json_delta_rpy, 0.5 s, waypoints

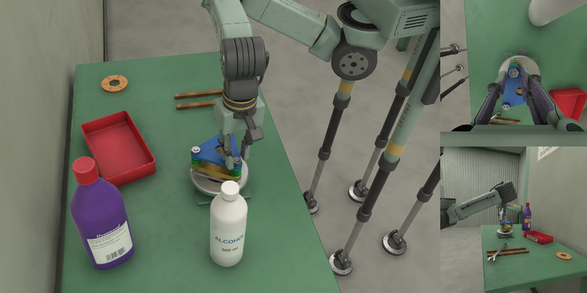R 614 203 143, 0 0 -100, 100 6 0, 27. Base. Camera 847 765 816, -22 -64 -73, -95 31 2

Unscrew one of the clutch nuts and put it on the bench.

{"arm": {"position": {"x": -4.9, "y": 2.3, "z": 0.4}, "rotation": {"roll": -0.2, "pitch": -0.4, "yaw": -62.6}}, "base": {"forward": -0.1, "left": 0.0, "turn_left": 0.0}}
